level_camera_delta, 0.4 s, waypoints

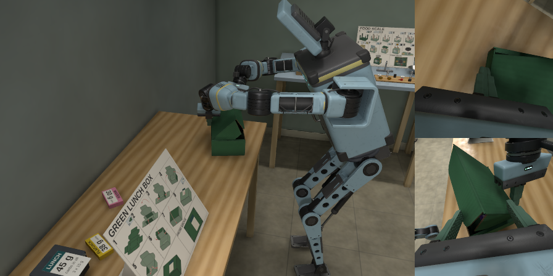R 112 745 1613, -30 59 -75, -95 -17 25, 88. L -3 825 1586, 1 93 37, 100 1 -3, 0. Base. Camera 904, -1 50 87, 100 2 0

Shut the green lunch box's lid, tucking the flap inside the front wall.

R505504490509474516470 L501500500500500500500 B500500500
